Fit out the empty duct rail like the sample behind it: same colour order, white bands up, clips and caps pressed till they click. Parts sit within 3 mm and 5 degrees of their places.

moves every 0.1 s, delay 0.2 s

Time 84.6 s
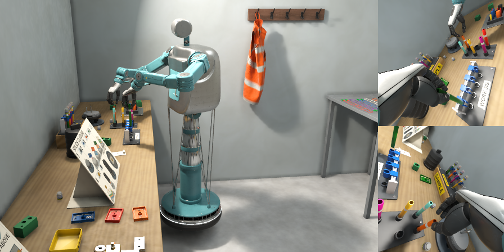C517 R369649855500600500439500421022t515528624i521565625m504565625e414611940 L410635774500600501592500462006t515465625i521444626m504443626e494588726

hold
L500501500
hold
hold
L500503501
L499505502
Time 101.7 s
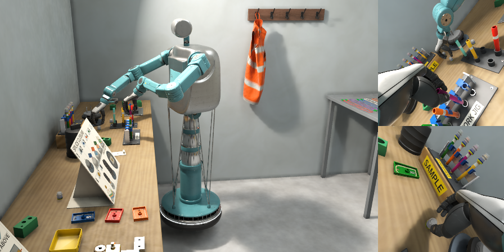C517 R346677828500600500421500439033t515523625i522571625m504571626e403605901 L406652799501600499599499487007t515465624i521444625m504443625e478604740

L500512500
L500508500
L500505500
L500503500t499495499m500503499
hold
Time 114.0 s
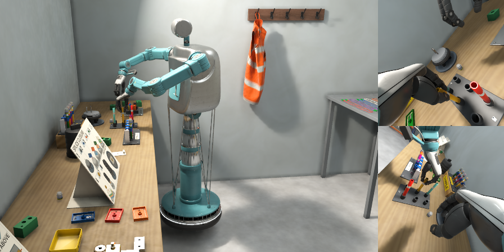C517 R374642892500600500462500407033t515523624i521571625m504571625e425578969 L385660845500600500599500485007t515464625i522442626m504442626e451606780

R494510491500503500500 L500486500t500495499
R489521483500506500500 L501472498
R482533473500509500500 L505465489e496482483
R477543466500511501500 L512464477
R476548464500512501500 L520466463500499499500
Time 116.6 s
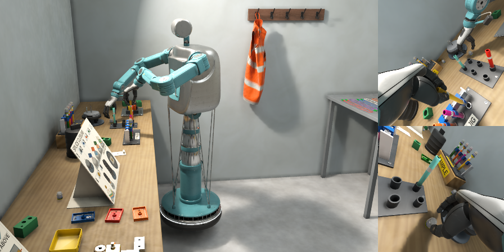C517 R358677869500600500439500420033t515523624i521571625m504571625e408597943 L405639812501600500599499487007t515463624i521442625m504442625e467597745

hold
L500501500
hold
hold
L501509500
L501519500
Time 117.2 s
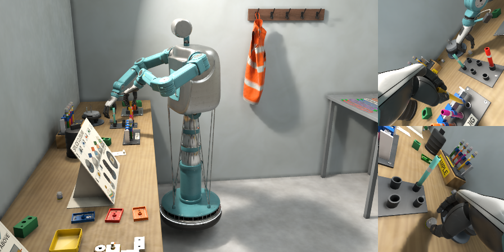C517 R358677869500600500439500420033t515523624i521571625m504571625e408597943 L405641812501600500599499487007t515463624i521442625m504442625e467598745

L500525500
L500527500500500501500
L500526500
L501522500e503508502
L500517500
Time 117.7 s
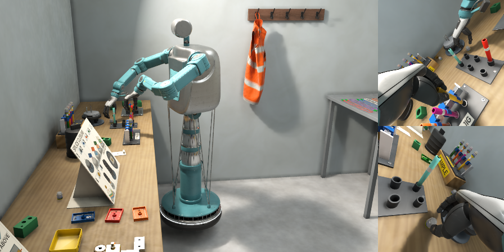C517 R358677869500600500439500420033t515523624i521571625m504571625e408597943 L406652812500600500599500487007t515463624i521442625m504442625e469603746

L500512500
L500508500
L500505500
hold
L500501501
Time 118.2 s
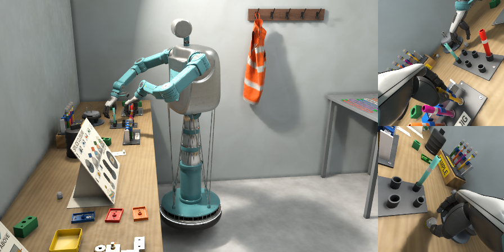C517 R358677869500600500439500420033t515523624i521571625m504571625e408597943 L405659812500600500599500487007t515463624i521442625m504442625e471607747

hold
hold
R499506500 L501501500
R499513500
R499516500
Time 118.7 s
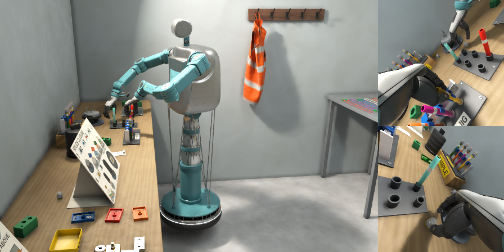C517 R358677869500600500439500421033t515523624i521571625m504571625e408597943 L405659812500600500599500487006t515463624i521442625m504442625e471607747

R500514500t500502500i500497500m500497500
R500510500t500504500i500495500m500495500
R500506500i500495500m500495500
Rt500504500i500495500m500495500
Rt500503500i500495500m500495500
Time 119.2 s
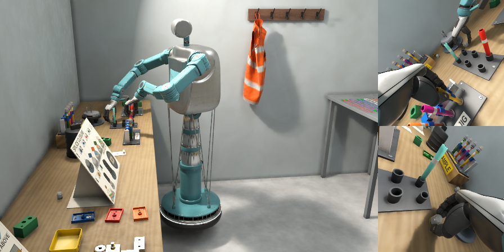C517 R358684869500600500439500421027t515525624i521567626m504567625e408600941 L406659812500600500599500487006t515463624i521442625m504442625e471607747

Rt500503500i500495500m500495500
Rt500499500i500499500m500495500
Rm500495500
Rm500497500
R500498500t500505499i500496499m500500499 Lt500496499m500502500
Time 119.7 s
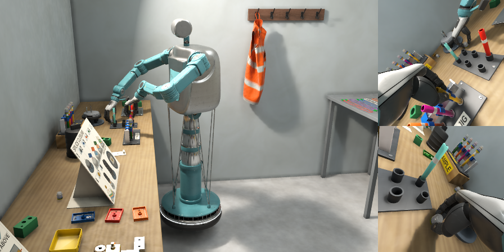C517 R358684869500600500439500420020t515527624i521563626m504560626e408601940 L406659812500600500599500487006t515463624i521442625m504442625e471607747

R500486500t500508499i500494499m500500499 L500500500t500499500i500501500m500501500
R500470499t500506499i500496499 L500499500t500501500i500499500m500499500
R502454496500501500500 L500498500t500501500i500498500
R506443489t501505499i499496499 L500496500t500502500i500498500m500498500
R513443478500502500500t501506499i499495499m501498499e495478503 L500485500t500502500i500497500m500497500
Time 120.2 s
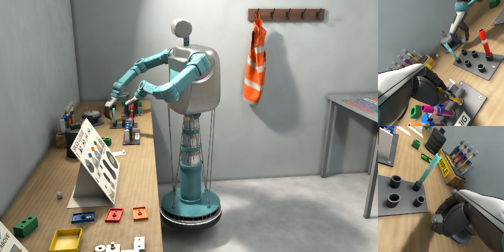C517 R358676869500600500439500421018t515527624i522562626m504560625e408598943 L406659812500600500599500487009t515464625i521441625m504441625e471607747

R520449467500503499500t501507498 L501474499i500498500
R525458458500504499500t501509498i500494498 L503471491t500508500i500493500m500493500
R528465452500504500500i500493498m500497499 L507474481500502500500t500511500i500491500m500491500
R530470449500505500500t501510498 L514479466500504500500
R531474447500505500500e484499458 L521483452500505499500
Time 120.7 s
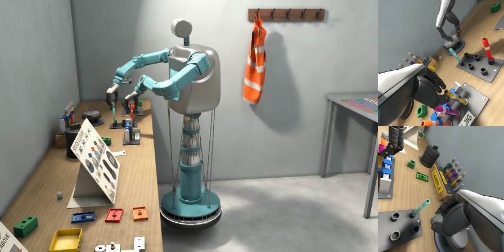C517 R368649853500600500435500424018t515528624i521562626m504560625e405589942 L407649809500600500599500486020t515470625i521435625m504435625e471603745

R532480445500505500500e485498450 L525487444500506499500
R533484444500505500500e488499444 L525490442500506500500
R533488445500505500500e493501440 L525493441500506500500
R534491445500505500500e499502438 L525494441501506499500
R533495444499506500500e505502436 L526495442501506499500
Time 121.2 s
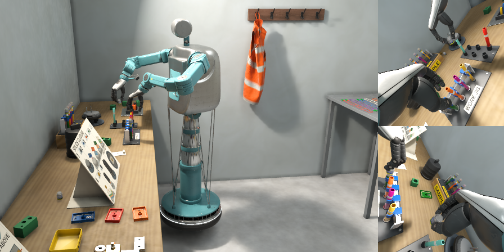C517 R385637824500600500428500431017t515528624i521562626m504560625e397589918 L418641782500600500597500476033t515477625i521429625m504429626e492592728

R534500443499506500500 L526497441500506500500
R533507445500505500500 L525500441500506500500
R531514449500504500500 L524503444500506500500
R522521463500503500500 L519507456499505500500
R513523479499502500500e514509478 L513509471499504500500
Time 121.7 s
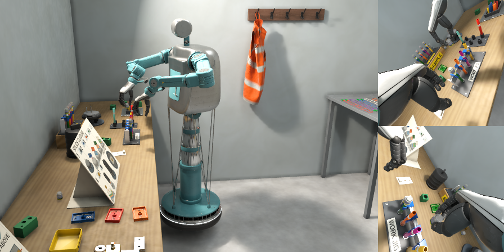C517 R403637794500600500421500438017t515528624i521562626m504560625e401591884 L432640751500600501594500466033t515477625i521429625m504429626e521581722

R505519492 L507507486500502499500
R501512498
R500506500
R500503500
hold
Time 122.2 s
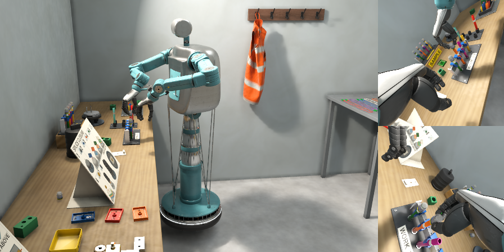C517 R408646786500600500420500441017t515528624i521562626m504560625e408595872 L437643740500600501592500462033t515477625i521429625m504429626e528579723

hold
hold
R500501501497500500500
R500502501494500499500
R500505501
R500509500
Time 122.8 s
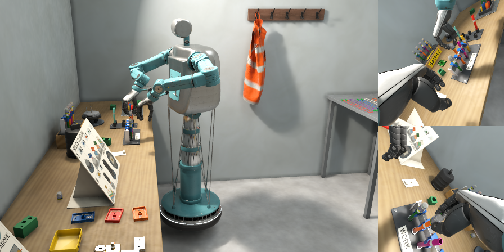C517 R408647786500600498420499440017t515528624i521562626m504560625e408596873 L437643740500600500592500462033t515477625i521429625m504429626e528579722

R500513499 L500500499
R500515500
R500514501
R500509500
R501504500
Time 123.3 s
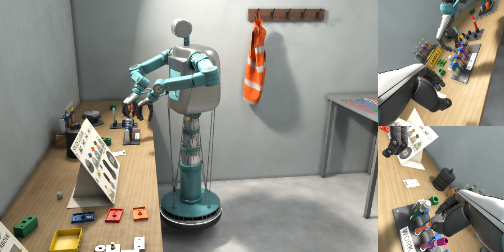C517 R408652786501600494420498440017t515528624i521562626m504560625e408600875 L437643740500600500592500462033t515477625i521429625m504429626e528579722

hold
hold
hold
R499501500t502519494i499485494m500495498
R499502500t504533486i498476489m500490495
R500505500t506541480i498471486m501487494
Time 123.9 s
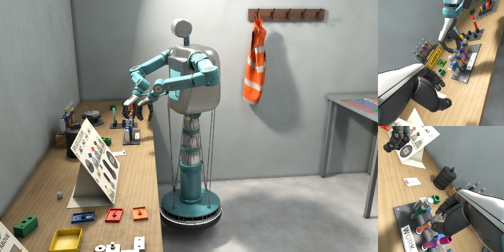C517 R408655786501600494420497440017t515528624i521562626m504560625e409601875 L437643740500600500592500462033t515477625i521429625m504429626e528579722

R500507500
R501510500t507537483i493475488m501488495
R500513500500500500500t508540480i495470485m501486494
R500515500
R500516501t507540479i496472486m501485493
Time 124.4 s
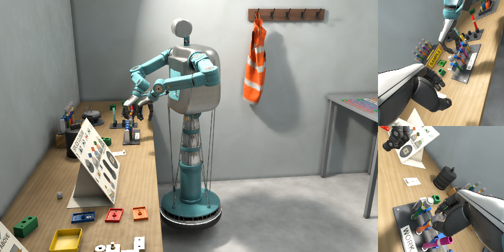C517 R408656786500600494420497440014t514531623i523561625m504559625e409602875 L437642740500600500592500462033t515477625i521429625m504429626e528579722

hold
hold
hold
R499509501
R499504501e498497499
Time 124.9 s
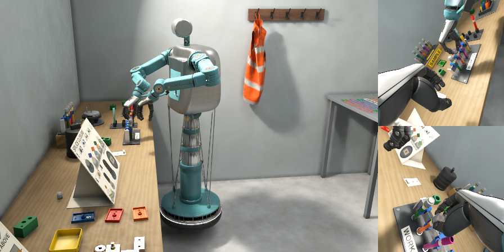C517 R408656786500600493420495440012t513531623i523560625m502558625e410602875 L437642740500600500592500462033t515477625i521429625m504429626e528579722

R499499501
R499496501
R500496500
R500497500t506534485i496475489m503488495
Rt505529488i497479491m503490495
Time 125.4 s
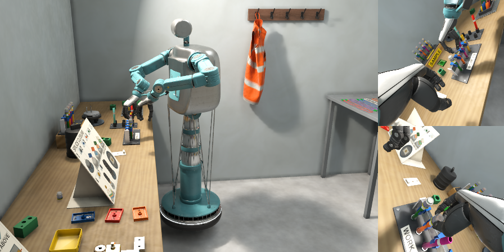C517 R408655786501600494420497440013t513531623i523560625m502558625e409601875 L437643740500600500592500462033t515477625i521429625m504429626e528580722

hold
hold
hold
R500502500t504524492i495483493m501491496 L494489503
R500505500t501509498i497494498m500496499 L488475507
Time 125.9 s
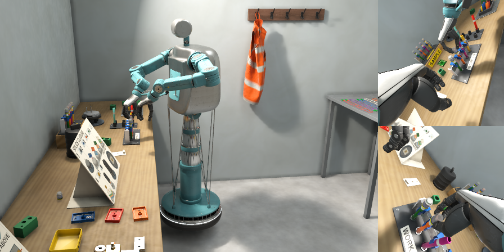C517 R408654786501600494420497440013t514531623i526560626m504559625e408601875 L437642740500600500592500462033t515477625i521429625m504429626e528580722

Rt500500499i501500500m500501500 L481460511
R500501500t500500499i501501500 L476450514e478491497
R500499500t500499500i501502500m500502500 L474445515
R500495500t500499500i500502500m500502500 L473444516
R499484501t500496500i500506500m500506500 L473445516
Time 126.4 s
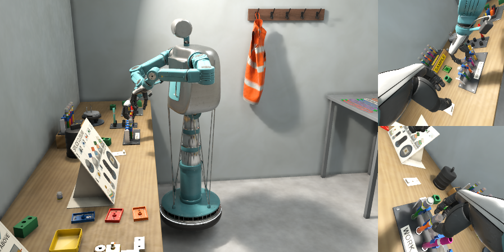C517 R408655786501600494420497440017t513529623i526562626m504560625e409601875 L428624745500600500592500462033t515477625i521429625m504429626e521578722

R497470505500499500500t501493500i500510499m500512499 L473445516
R491456514500497500500t501495501i497507500m500509500e484476515 L473446516
R485447525501495500500t501498501m500505500e479469526 L473449517
R482444531501493500500t501500501i496500500e479468533 L476460515
R481445534501492500500 L482474511
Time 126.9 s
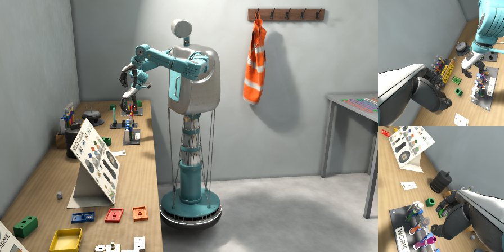C517 R405640790501600494422497438034t514522624i524571626m504571625e405595878 L414594753500600501592500462033t515477625i521429625m504429626e502571723

R479447536502492500500 L491488505
R478448537502492500500 L497497501
R478449538501492500500
R477453538501492500500 L500500500
R480466533501493500500
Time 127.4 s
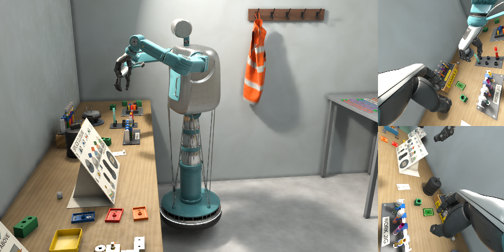C517 R394611809501600496431498427033t515523625i521571625m504571625e396580897 L407584757501600500592500462033t515477625i521429625m504429626e491565726

R485481525501494500500e500488526
R492492514e501493515
hold
hold
hold
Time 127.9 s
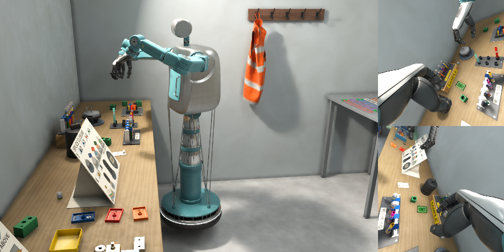C517 R387598822501600497439498421033t515523625i521571625m504571625e395572913 L407584757500600500592500462033t515477625i521429625m504429626e491565726

hold
hold
R500501500e499503499 L500501500e499503500
R500505500e499510498 L500505500e497511500
R499510500e499518497 L499510500e495519500
R499514499e498522496 L499514500e495522500
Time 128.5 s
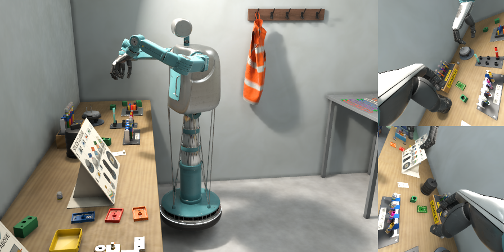C517 R387599822501600497439498421033t515523625i521571625m504571625e395573913 L407584757500600500592500462033t515477625i521429625m504429626e491565726

R500520500e497527496 L500520500e495527499
R500524500e497531496 L500524500e495531499
R499524499500500499500e497530497 L499525499e496529498
R500523499e497528497 L499523499e496527498
R500522500e496526497 L500521500e496526498
